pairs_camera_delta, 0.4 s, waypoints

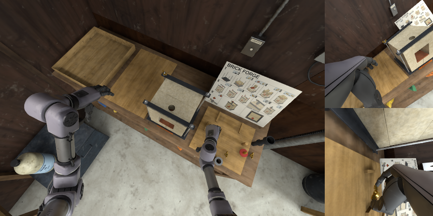R 337 149 904, 66 11 75, -13 -96 25, 21, tips 14 20 124, 22 69 125, 5 44 70, -11 40 62, -27 38 56. L -271 -7 619, 0 36 93, -50 81 -32, 96, tips 15 25 117, 27 -118 116, 5 -119 117, -17 -119 114, -42 -113 95. Base. Head 0 68. Camera 934, 0 -37 -93

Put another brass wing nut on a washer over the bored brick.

R: position x=-4 y=+8 z=-6 rotation rx=-4.9 ry=-14.6 rz=+3.5 grip=-15 thumb thumb_x=+0 thumb_y=+3 thumb_z=+0 index index_x=+0 index_y=-4 index_z=-1 middle middle_x=+0 middle_y=+0 middle_z=+0 ring ring_x=+0 ring_y=+0 ring_z=+0 little little_x=+0 little_y=+0 little_z=+0 | L: position x=+0 y=+0 z=+0 thumb thumb_x=+0 thumb_y=+0 thumb_z=+0 index index_x=+0 index_y=-1 index_z=-1 middle middle_x=+0 middle_y=-1 middle_z=+1 ring ring_x=+0 ring_y=+0 ring_z=+0 little little_x=+0 little_y=-2 little_z=-1 | base forward=+0 left=+0 turn_left=+0.0
